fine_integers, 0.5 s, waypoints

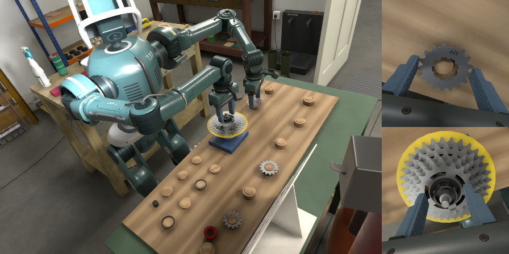R 397 120 141, 0 1 -100, -14 -99 -1, 50. L 387 352 52, 1 1 -100, 18 -98 -1, 72. Base. Camera 868 -501 774, -56 51 -65, 76 62 -17
39707,12007,14133,-31196,2217,33,5020,38676,35208,5182,-31231,-2763,-119,7162,0,0,0

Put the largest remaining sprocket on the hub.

40031,8234,17587,-31190,2211,23,5619,39245,27725,12845,-31351,-869,-199,6581,-3,25,0
